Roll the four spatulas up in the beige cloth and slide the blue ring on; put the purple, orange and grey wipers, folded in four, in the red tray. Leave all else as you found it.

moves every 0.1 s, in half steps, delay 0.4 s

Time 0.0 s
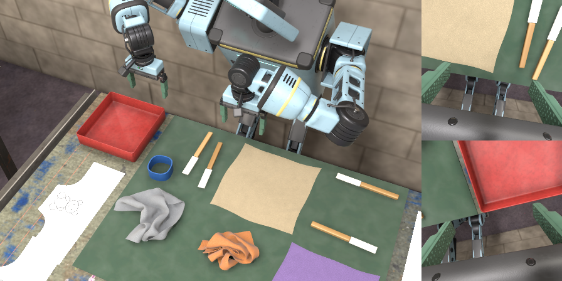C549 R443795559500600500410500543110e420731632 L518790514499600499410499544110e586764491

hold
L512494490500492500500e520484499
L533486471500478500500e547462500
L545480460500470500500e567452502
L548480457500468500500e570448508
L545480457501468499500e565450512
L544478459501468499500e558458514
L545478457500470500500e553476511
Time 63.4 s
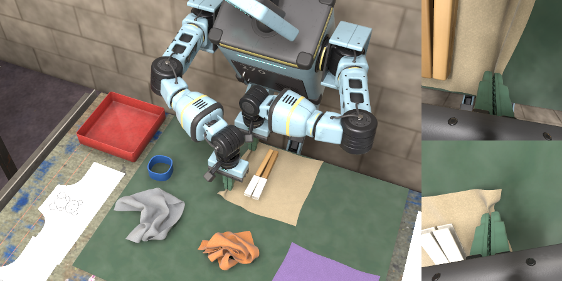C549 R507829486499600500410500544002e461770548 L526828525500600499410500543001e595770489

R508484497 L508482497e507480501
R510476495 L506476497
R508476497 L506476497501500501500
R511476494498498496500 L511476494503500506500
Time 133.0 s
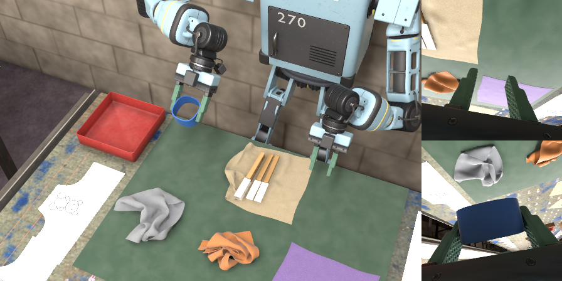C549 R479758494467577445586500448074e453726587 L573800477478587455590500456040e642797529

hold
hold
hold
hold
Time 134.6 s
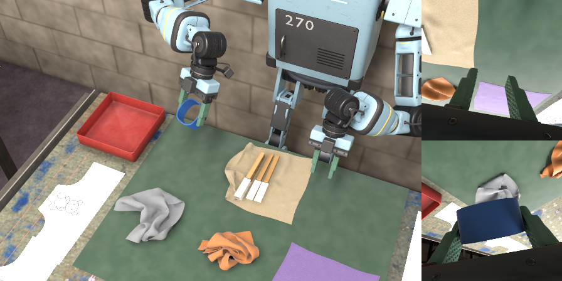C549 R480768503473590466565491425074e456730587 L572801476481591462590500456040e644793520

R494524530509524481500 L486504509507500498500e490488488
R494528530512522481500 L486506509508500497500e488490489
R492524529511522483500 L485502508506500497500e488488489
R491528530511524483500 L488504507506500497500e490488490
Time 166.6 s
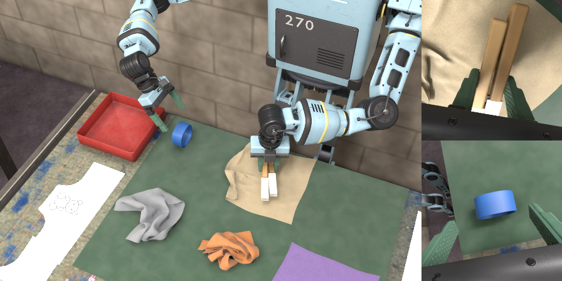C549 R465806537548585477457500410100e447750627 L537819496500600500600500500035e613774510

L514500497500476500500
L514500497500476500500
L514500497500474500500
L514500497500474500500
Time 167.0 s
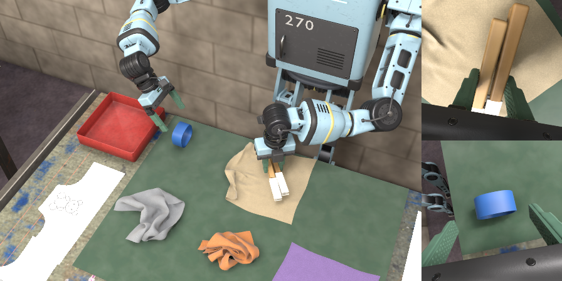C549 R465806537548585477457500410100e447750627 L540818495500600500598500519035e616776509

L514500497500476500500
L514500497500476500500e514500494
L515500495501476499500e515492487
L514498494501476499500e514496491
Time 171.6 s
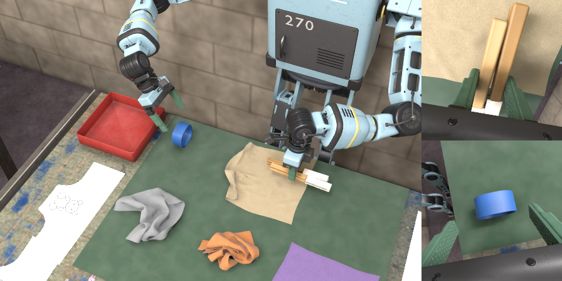C549 R465806537548585477457500410100e447750627 L556818491500600500543500590035e631778506

R551508460505500510500
R552512459505500510496
R552512459505500510500
R551512460506500511496
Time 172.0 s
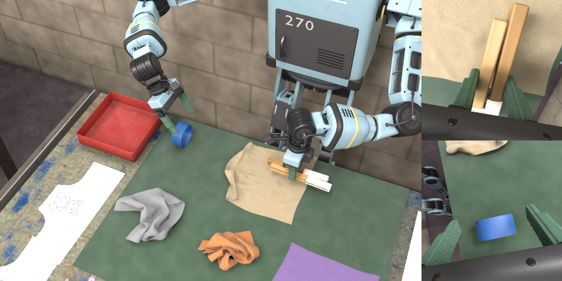C549 R474803530545586478457500410092e447749620 L556818491500600500543500590035e631778506

R548514460506500511500
R544520465505500510496
R539526473503500508500
R536528476503500508496e520506461
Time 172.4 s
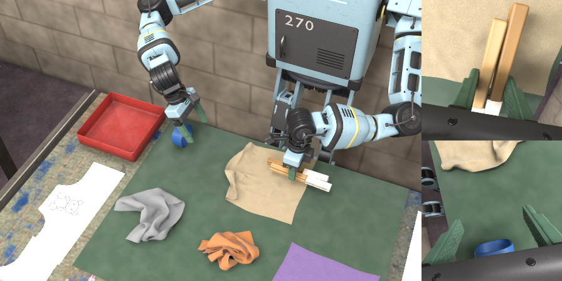C549 R486805521539590481457500410084e450752608 L556818491500600500543500590035e631778506

R533528479503500508500e521504462
R521516487502500504496
hold
R499502501500500500496
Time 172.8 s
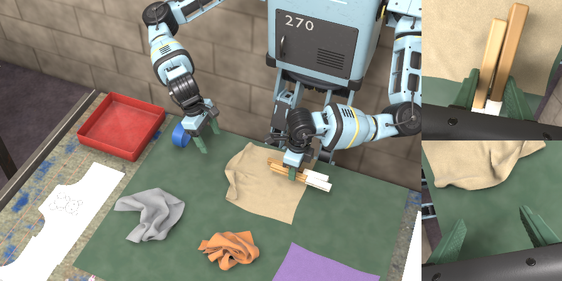C549 R496809514531594485457500410076e455755596 L556818491500600500543500590035e631778506

hold
R500498500500500500496
R500498500
R500498500500500500496
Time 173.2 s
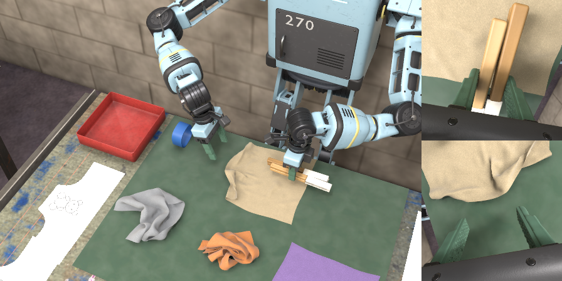C549 R500813510528595486457500410068e458755591 L556818491500600500543500590035e631778506

hold
R500498500500500500496
hold
hold
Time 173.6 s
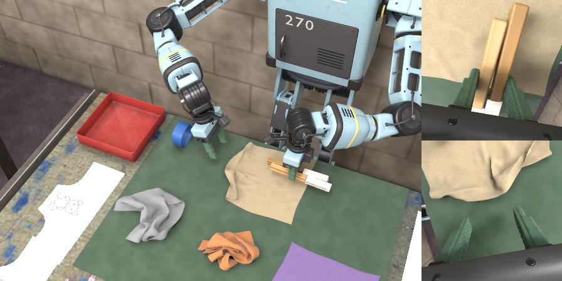C549 R500813511528595486457500410060e458755591 L556818491500600500543500590035e631778507

hold
hold
hold
R500500500500500500497
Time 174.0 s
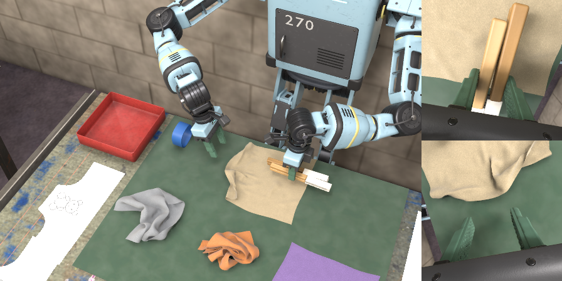C549 R500813511528595486457500410052e458755591 L556818491500600500543500590035e631778506

R500500500500500500497
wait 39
R510500495503500506511 L524494489
R521502489505500510521 L545490479e542488484
R526500486505500510500 L554488474e550484484
R525500488506500511510 L556488473
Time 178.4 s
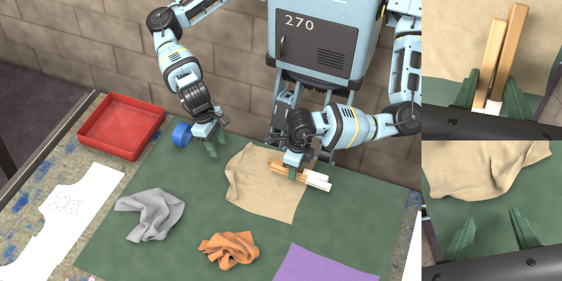C549 R500813511528595486457500410049e458755591 L556818491500600500543500590035e631778506

R522500488505500513500 L553488476
R528504488505500510509 L552490477
R547508479503500506500 L553488476
R568516471501500501510 L553488473
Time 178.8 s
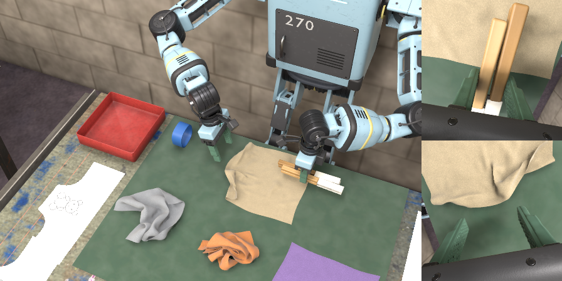C549 R505813508522597490457500410077e461755586 L565816486499600500543501590035e638776504

R580520468 L554492474501500499500
R579518465500500500509 L554494474
R579518465e558506450 L556494473
R575520469 L556494473
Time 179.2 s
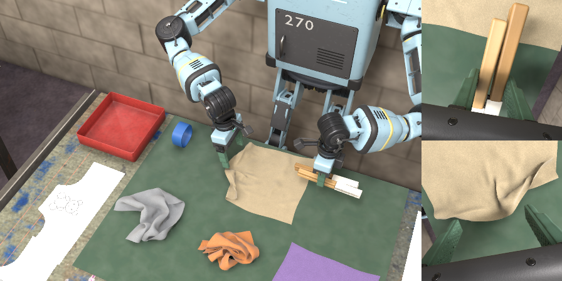C549 R513814504516598492457500410096e466755578 L577814481499600500543501590035e649774503

R560524474 L556494473
R543528480 L554494474
R535532483 L554494474
R531530485 L550494476
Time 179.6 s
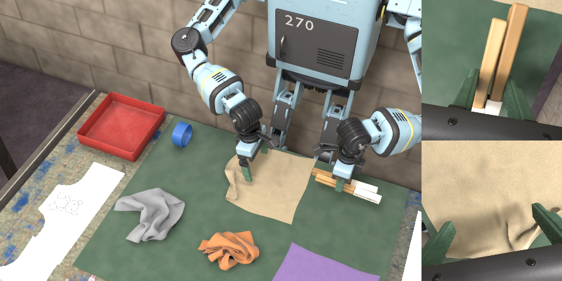C549 R531818497516598493457500410108e479757567 L589812474500600500543500590035e659771503

R521522489 L531496485
R508516497
R500514500
R499512499
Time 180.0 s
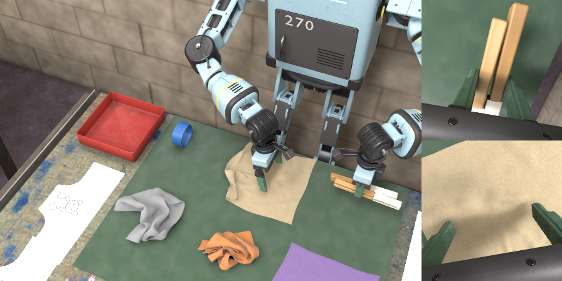C549 R541825492516598493457500410108e489760561 L602811468500600500543500590035e668768505

R501506499
hold
hold
hold
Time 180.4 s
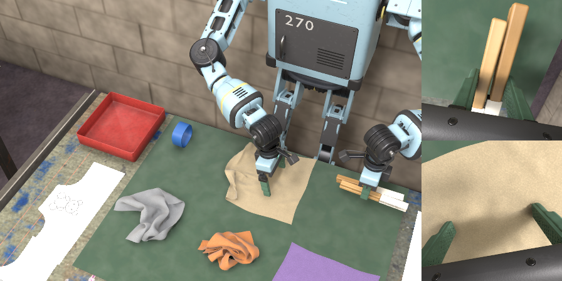C549 R543828491516598492457500410108e493762560 L604811467500600500543500590035e671767505

hold
R508502497
R518502492
R522502491
R522502491
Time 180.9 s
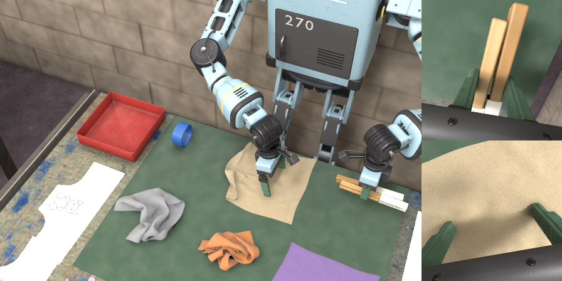C549 R543829491515598492457499410108e493763560 L604811467500600500543500590035e671767505

R522502491
R522502491
R522502491
R522502491
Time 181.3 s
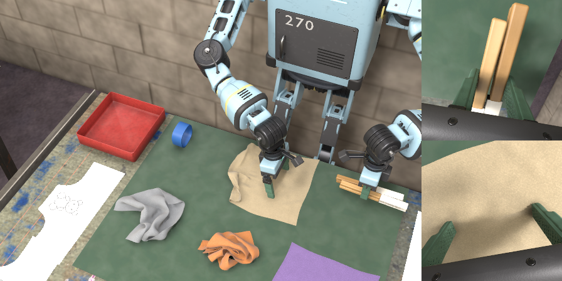C549 R546829489515598492457499410108e496763559 L604811467500600500543500590035e671767505

R524502489
R522502491
hold
R506502500
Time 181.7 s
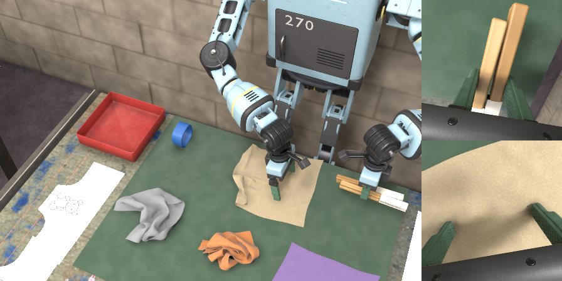C549 R551829487515598492457499410108e501763557 L604811467500600500543500590035e671767505

hold
hold
hold
hold
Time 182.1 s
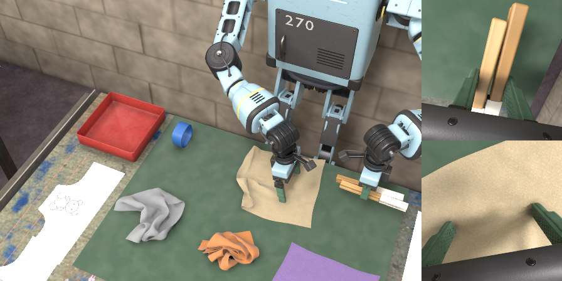C549 R554829486515598492457499410108e505762555 L604811467500600500543500590035e671767505

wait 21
R493492502504496504500
R482484505506492511500
R471486508505492513500
R459498514506492514500e484484499
R454502514506490514500e484484499 L500500500
R458502513505490513500
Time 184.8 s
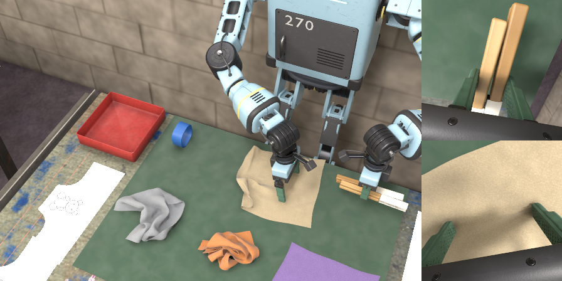C549 R553827486513599494458499409108e505762555 L604811467500600500543500590035e671767505

R473508508503494508500
R492514503502498504500
R500514503
R499512501
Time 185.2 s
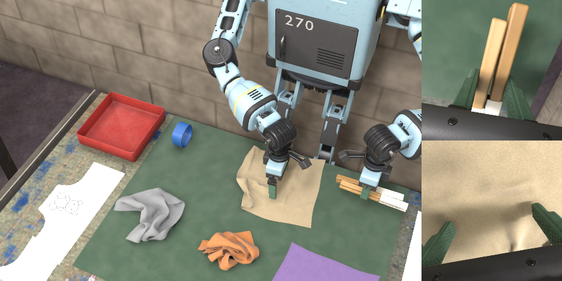C549 R545826488504600497464499407108e502758554 L604811467500600500543500590035e671767505

R500508500
hold
hold
R499506501500508500500
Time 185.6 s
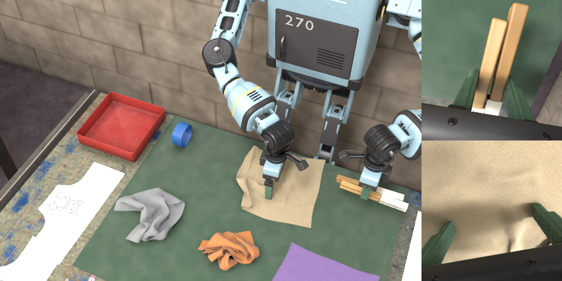C549 R542829490500600499467499406108e502759555 L604811467500600500543500590035e671767505

R497506503500516500500
R497506503500518500500
R497506503500518500500
R499506504500518500500
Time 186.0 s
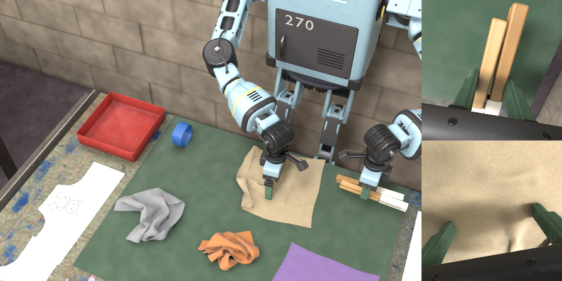C549 R542829490500600499466499406108e502759555 L604811467500600500543500590035e671767505

R499506504500518500500
R499506504500518500500
R499506504500518500500
R500506503500518500500
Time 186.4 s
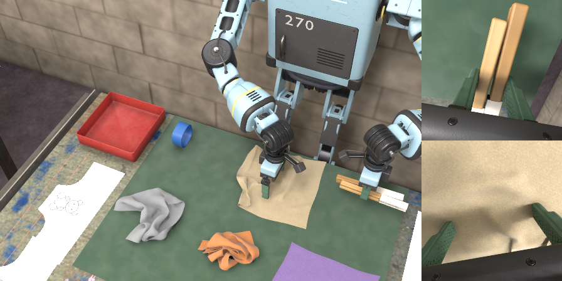C549 R541829490499600499454499411108e502759555 L604811467500600500543500590035e671767505

R500506503500518500500
R497506503500518500500
R497506503500518500500
R497506503500518500500
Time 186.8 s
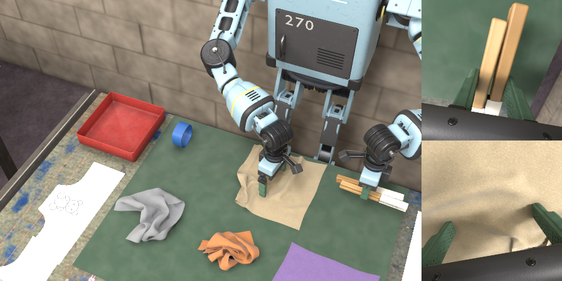C549 R541829491499600499443499418108e501760556 L604811467500600500543500590035e671767505

R497506503500518500500
R497506503500518500500
R497506503500518500500
R499506504501520499500
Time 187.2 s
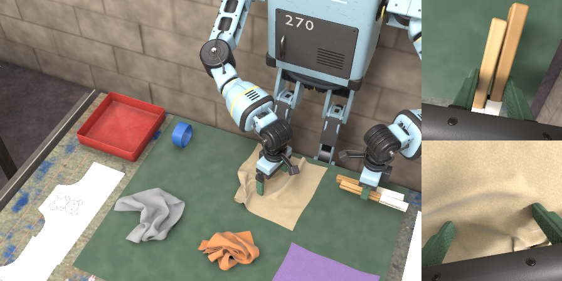C549 R541829491499600499433499425108e500760556 L604811467500600500543500590035e671767505

R499506504501520499500
R497506506500518500500
R497506506500518500500e496498502
R497506506501518499500
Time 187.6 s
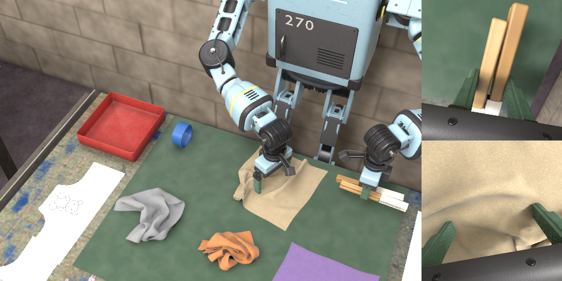C549 R540829491499600499426499433108e500761557 L604811467500600500543500590035e671767505

R497506503503518500500
R499506504503518500500
R499506504501518499500
R497506506501518499500
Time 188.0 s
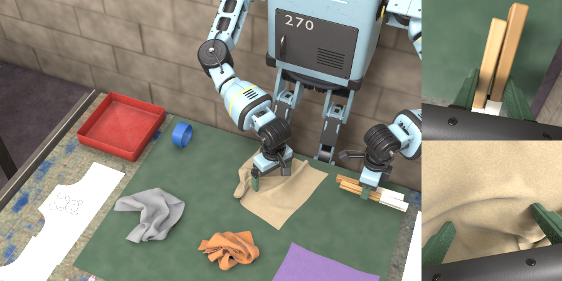C549 R540829492499600499416499445108e499761557 L604811467500600500543500590035e671767505

R497506506501516499500
R499506504501510499500
hold
hold
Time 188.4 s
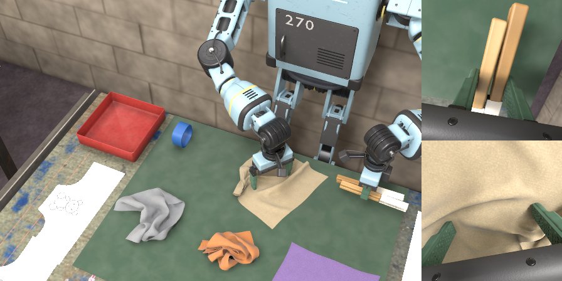C549 R539829492499600499410499456108e499761557 L604811467500600500543500590035e671767505

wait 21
R497494503 L492514485
R497480503 L485526469
R500470500 L482530464
R500468503500500500496 L482530464
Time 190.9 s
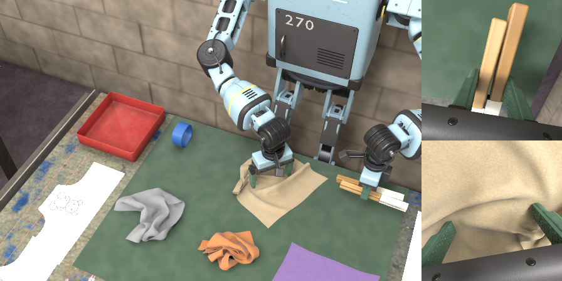C549 R539829493499600499408499461108e498762558 L604811467500600500543500590035e671767505

R495472520500488500500 L483532465
R488476536500478500496 L483530465
R483478544501472499500 L483530465
R485480546501472499496 L483528468
